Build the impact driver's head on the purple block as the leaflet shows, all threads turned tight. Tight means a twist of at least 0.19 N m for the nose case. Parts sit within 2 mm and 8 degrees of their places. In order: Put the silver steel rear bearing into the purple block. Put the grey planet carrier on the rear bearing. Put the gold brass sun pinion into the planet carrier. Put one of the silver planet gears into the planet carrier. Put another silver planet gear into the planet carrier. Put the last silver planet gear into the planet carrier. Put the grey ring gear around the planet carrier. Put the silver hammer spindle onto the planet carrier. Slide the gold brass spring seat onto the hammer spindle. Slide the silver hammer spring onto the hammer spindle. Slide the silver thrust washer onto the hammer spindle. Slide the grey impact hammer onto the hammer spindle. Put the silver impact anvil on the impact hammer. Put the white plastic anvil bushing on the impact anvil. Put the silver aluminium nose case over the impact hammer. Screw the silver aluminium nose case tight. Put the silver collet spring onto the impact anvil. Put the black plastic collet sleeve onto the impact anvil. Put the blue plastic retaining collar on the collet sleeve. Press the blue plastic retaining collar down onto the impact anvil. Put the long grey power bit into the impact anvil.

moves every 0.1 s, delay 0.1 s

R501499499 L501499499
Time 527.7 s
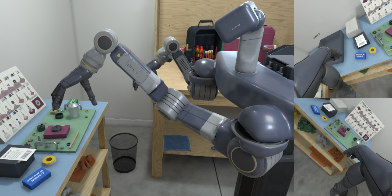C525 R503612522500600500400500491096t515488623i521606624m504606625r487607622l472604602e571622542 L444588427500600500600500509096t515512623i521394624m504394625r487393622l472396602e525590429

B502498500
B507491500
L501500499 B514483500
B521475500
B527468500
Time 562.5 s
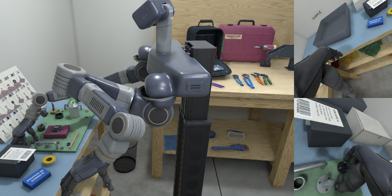C525 R360673481506600494430500429025t517519606i516574607m507543574r490540566l479539559e436623551 L463629374500600500600500509096t515512623i521394624m504394625r487393622l472396602e441567428

R501502500
Ri500501501
Ri500500501
Rt500504501i500496501
Rt500504500i500495500
Rt500504500
Ri500495500
Rt500502500i500495500
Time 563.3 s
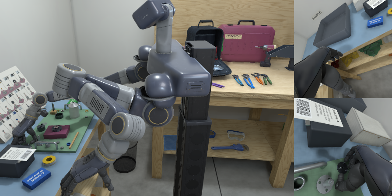C525 R360673481506600493430500429021t517521606i517571607m507543574r490540566l479539559e436623551 L463629374500600500600500509096t515512623i521394624m504394625r487393622l472396602e441567428

hold
Rt501504500i501495500
Ri501495500
Rt500501500i500499500
Rt500504499i501496498m500500497r500500498l500500498
Rt500506498i501493497r500500497l501500497
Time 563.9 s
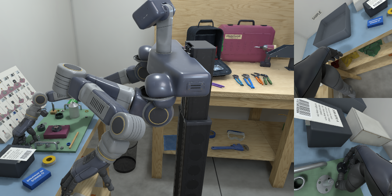C525 R360673481506600493430500429017t517523606i517567608m507543574r490540566l479539559e436623551 L463629374500600500600500509096t515512623i521394624m504394625r487393622l472396602e441567428

Rm500500497
Rm500500497r500500497l501501497
R501501500m500500497r500500497
R501500500
R501499500m500500497r500500497l500500498
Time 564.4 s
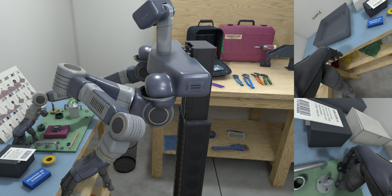C525 R360673481506600493430500429016t517524607i518567608m507544569r490540561l479540555e436623551 L463629374500600500600500509096t515512623i521394624m504394625r487393622l472396602e441567428

hold
R501498501m500500497r500501497l500500498
hold
R501498500m500500497l500501498
R501497500r500501498
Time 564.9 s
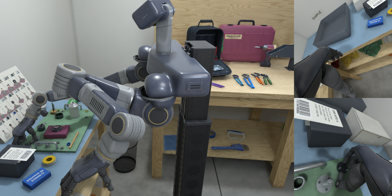C525 R360673481506600494430500429016t517524607i517567608m507544566r490541558l479540553e436623551 L463629374500600500600500509096t515512623i521394624m504394625r487393622l472396602e441567428

R501494500
R502490501m500501499r499501499l500501499
R503484502500499500500
R506479504500497500500
R512476510500493500500
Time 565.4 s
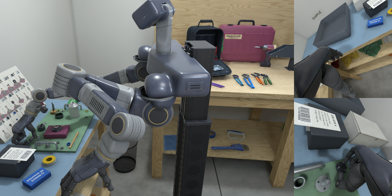C525 R360667482506600494430500428016t517524607i517567608m507544563r490542556l478542551e436621552 L463629374500600500600500509096t515512623i521394624m504394625r487393622l472396602e441567428

R518475516500489500500
R524478521500485500500e507495522
R529483525500482500500
R532488528500480499500
R532492528500479499500
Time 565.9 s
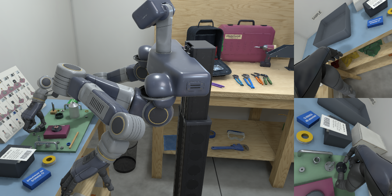C525 R372656493507600496452500413017t517524607i517567608m507545563r490542556l478542551e439619563 L463629374500600500600500509096t515512623i521394624m504394625r487393622l472396602e441567428

R530496526500481499500
R527499523500483499500
R523501519500485499500
R519504515500488499500e507502508
R511506509500493500500e504501505
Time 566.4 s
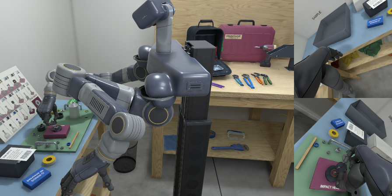C525 R386655506509600498482500402017t517524607i517567608m507545563r490542556l478542551e446622572 L463629374500600500600500509096t515512623i521394624m504394625r487393622l472396602e441567428

R505507503500497500500
R502505500
hold
hold
hold
hold
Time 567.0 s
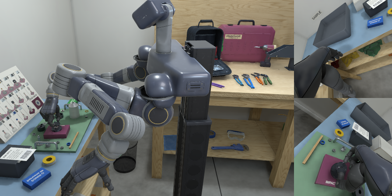C525 R388657508509600499487500401016t517524607i517567608m507545563r490542556l478542551e448623573 L463629374500600500600500509096t515512623i521394624m504394625r487393622l472396602e441567428

hold
R499500500500498497500
R498501500499497494500
R497501500499496493500
R498501499499496493500
R500500499500497496500
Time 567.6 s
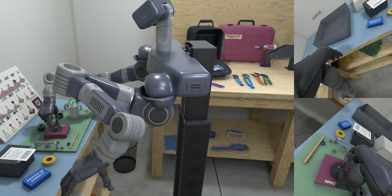C525 R387658507518598498492500400016t517524607i517567608m507545563r490542556l478542551e444622570 L462629374500600500600500509096t515512623i521394624m504394625r487393622l472396602e441567428

R501499500
hold
hold
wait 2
R501500500
R501501500
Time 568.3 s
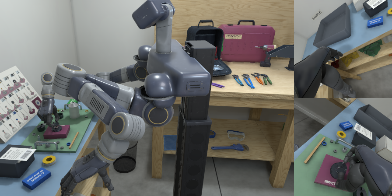C525 R387658507520598499493500400016t517524607i517567608m507545563r490542556l478542551e443621568 L463629374500600500600500509096t515512623i521394624m504394625r487393622l472396602e441567428

R501501501
R501501500
R501502500
R501502500
R501502500
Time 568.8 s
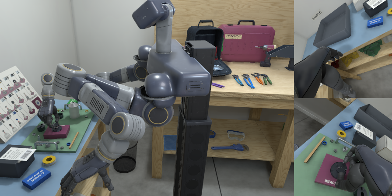C525 R387659508520598499493500400017t517524607i517567608m507545563r490542556l478542551e443621568 L463629374500600500600500509096t515512623i521394624m504394625r487393622l472396602e441567428

R501502500t498505497r500501500
hold
hold
hold
R501503499
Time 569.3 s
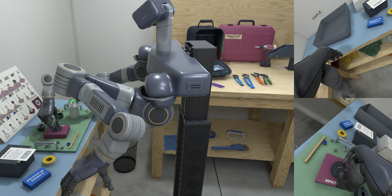C525 R387660508520598499493500400016t516525607i517567608m507545563r490543556l478542551e443621568 L463629374500600500600500509096t515512623i521394624m504394625r487393622l472396602e441567428

R501505499
R501505499
R501504500
hold
R501501500
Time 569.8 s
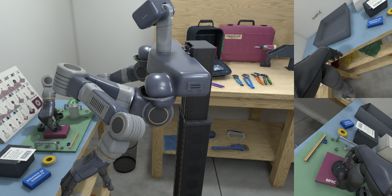C525 R387662508520598499494500400016t516525607i517567608m507545563r490543556l478542551e443622568 L463629374500600500600500509096t515512623i521394624m504394625r487393622l472396602e441567428

hold
hold
R501500500
hold
hold
hold
R501499500
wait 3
Rt500503498i501495498
R501500500t500501499i500498499
R501501499t500499500i500501500
Rt500497500i500502500
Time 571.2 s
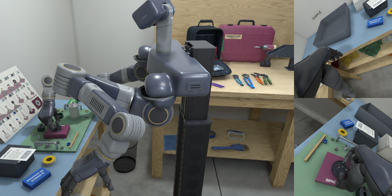C525 R387662508520598499493500400016t517525607i517567608m507545563r490543556l478542551e443622568 L463629374500600500600500509096t515512623i521394624m504394625r487393622l472396602e441567428

Rt499496500i499504500
Rt499495500i499507500m500500502r500499501l500499501
Rt499497500i499505500m500499506r500499504
Rt500499500m500498507l501498505
R501498501m500499507r500499507l501499504
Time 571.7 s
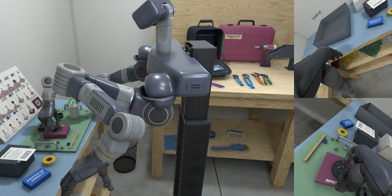C525 R387662507520598499493500400025t516519607i516574608m507544567r490542558l478541552e443623568 L463629374500600500600500509096t515512623i521394624m504394625r487393622l472396602e441567428

R501494500m500500505l501498504
R501489501500501501500m500501504r500499505l501498503
R500484502500503501500r500500502l501499503
R500480506500507501500r500500502
R499480513500514502500
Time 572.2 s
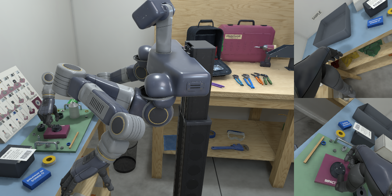C525 R386657508519598498490500401025t516519607i516574608m507544574r490540565l479538558e443621569 L463629374500600500600500509096t515512623i521394624m504394625r487393622l472396602e441567428

R497484520501521503500l500501501
R496488524501526504500e521503524
R495491524501527504500e523503523
R496493524502528504500e521504519
R496495524502528504500e520504517
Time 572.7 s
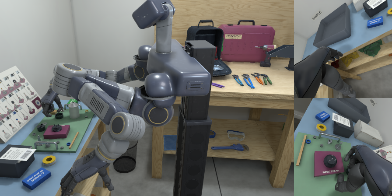C525 R383650520511599493448500415025t516519607i516574608m507544574r490541566l479539559e453622580 L463629375500600500600500509096t515512623i521394624m504394625r487393622l472396602e441567428

R495496524503528504500
R495497524503528503500
R495497524503528503500
R495498523504528502500
R495499523504528502500
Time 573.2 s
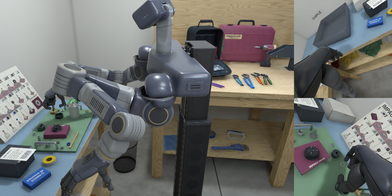C525 R380648533500600496411499454025t516519607i516574608m507544574r490541566l479539559e463624588 L463629375500600500600500509096t515512623i521394624m504394625r487393622l472396602e441567428

R495500523504528502500
R495501523505529501500e497494501
R495501523505529500500
R494501523504528500500
R494503523504528500500
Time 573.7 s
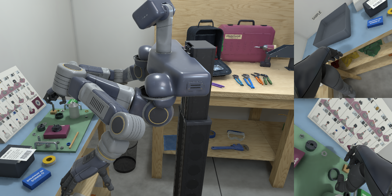C525 R376649547499600504400498507025t516519607i516574608m507544574r490541566l479539559e463623589 L463629375500600500600500509096t515512623i521394624m504394625r487393622l472396602e441567428

R494504524505528499500
R494505523505528498500e482491490
R494506523505528498500e481491489
R494508523504528498500e481494486
R494510522504527498500e481495484
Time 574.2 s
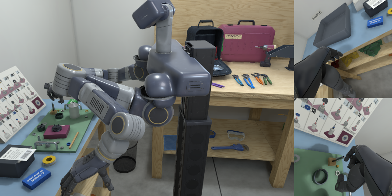C525 R372652561506599512418498558025t516519607i516574608m507544574r490541566l479539559e455620584 L463629374500600500600500509096t515512623i521394624m504394625r487393622l472396602e441567428

R494513521503525498500e482496483
R496518517502520498500
R497520513502514498500
R499519506501508499500
R501515501
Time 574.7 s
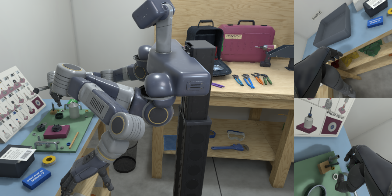C525 R369661570515598512446497584025t516519607i516574608m507544574r490541566l479539559e447619576 L462629374500600500600500509096t515512623i521394624m504394625r487393622l472396602e441567428

R502507500
R501501500
hold
hold
R501502500t501504500i501494500
R501504500t501511500i501489500
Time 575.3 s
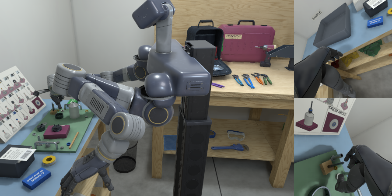C525 R369664570514598512447497584024t516520607i516574608m507544574r490541566l479539559e447621575 L463629374500600500600500509096t515512623i521394624m504394625r487393622l472396602e441567428

R501505501501499500500t500502499i500497499r500500499
R501505501t500501500i500497500r500499500
R501508501t500499500i500497500
R501511501t501502500
R501511500t501504500
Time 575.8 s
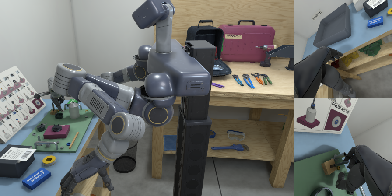C525 R369669571514598513446497584015t517525607i517565608m507544574r490540566l479539559e448623575 L463629374500600500600500509096t515512623i521394624m504394625r487393622l472396602e441567428

R501509499t500505500
R501506499t500504500r500501500
R501504500t500500499i500498499
Rt501501498i501496498m500500499r500501498l500500499
Rt501504498i501494497m500500497r500500497l500500497
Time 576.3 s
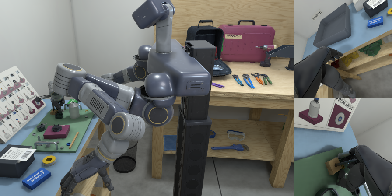C525 R369673571514598513446496584009t517529606i518563607m507544574r490540566l479539559e449625574 L463629374500600500600500509096t515512623i521394624m504394625r487393622l472396602e441567428

Rt500505498i501494497l501500497
Rt500505499i500496499m500500497r500500497
Rt500498502i499505503m500500502r500500502l500500502
Rr500500502l500500502
Rt500496503i499507503
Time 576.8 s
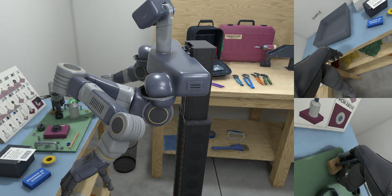C525 R369673571514598513446497584003t518533605i518559606m507544572r490540564l479539557e449625574 L463629374500600500600500509096t515512623i521394624m504394625r487393622l472396602e441567428

Rt500502502i500498502m499500502r500500502l500500502
Rt500504501i500496501r500500501
hold
Rt500504500i501494500
hold
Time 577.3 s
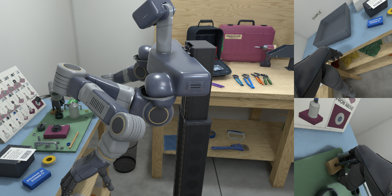C525 R369672571514598513446496584001t518535607i518559608m506543574r490540566l478539560e449625574 L463629374500600500600500509096t515512623i521394624m504394625r487393622l472396602e441567428

Rt500498499i500499499
Rt500500498i500498498m500500498r500500499l501500499
Rt500501498m501500497r500500497l501500497
Rt500503499i500497499
Rt501503499m500500497r500500497
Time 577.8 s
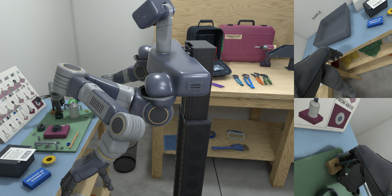C525 R369673571514598513446497584000t517535606i519557607m506544572r490540564l479539558e449625574 L463629374500600500600500509096t515512623i521394624m504394625r487393622l472396602e441567428

Rm500500497r500500497l500500498
R501499499m500500497l500500498
R501498500m500500497r500500497l500500498
R501494500m500500497r500501498l500501498
R501488500e496492502
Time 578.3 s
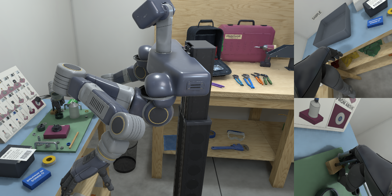C525 R369672571514598513446497584000t518535606i519557607m507544568r490540560l479539555e449625574 L463629374500600500600500509096t515512623i521394624m504394625r487393622l472396602e441567428

R501481499t500502500i500498500
R502475497500499500500m500500501
R504470491500495500500
R506467483500491500500r500501501l500500501
R509469472500487500500
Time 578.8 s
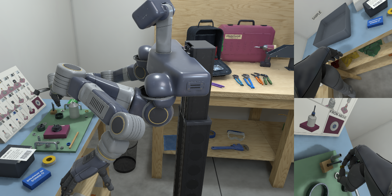C525 R370660568514598514441497581000t518535606i518557608m507544567r490541559l479540554e448620576 L463629374500600500600500509096t515512623i521394624m504394625r487393622l472396602e441567428

R512474464500483500500e500493504
R513480460500480500500e500494503
R513485458500479499500e499497501
R513490458500479499500i500497498e498500498
R514493457500479500500e498501497
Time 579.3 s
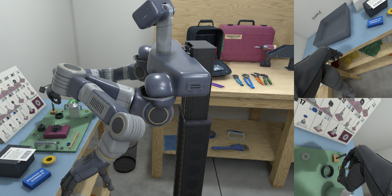C525 R376648547508598518417496555000t518535606i518557608m507544567r490542560l478540555e448617578 L463629374500600500600500509096t515512623i521394624m504394625r487393622l472396602e441567428

R514496457499479500500e498501497
R514498457499478500500
R514501457500478500500
R513505458500479500500
R512508461499481500500e497504493
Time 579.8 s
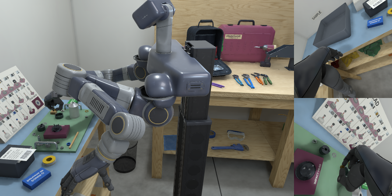C525 R383647523500598520401496517000t518535606i519556608m507544567r490542560l478540555e447619576 L463629374500600500600500509096t515512623i521394624m504394625r487393622l472396602e441567428

R512511466499483500500e497503493
R509515475500487500500
R506517483500491500500
R503514491
R502511498
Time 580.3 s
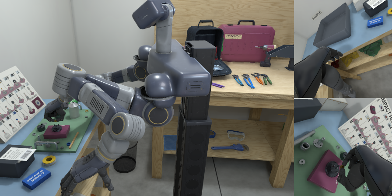C525 R388655509495598519400497491000t518535606i519556608m507544567r490542560l478540555e446622573 L463629374500600500600500509096t515512623i521394624m504394625r487393622l472396602e441567428

hold
R501501500
hold
hold
R500500501503500499500
R499500502505500499500
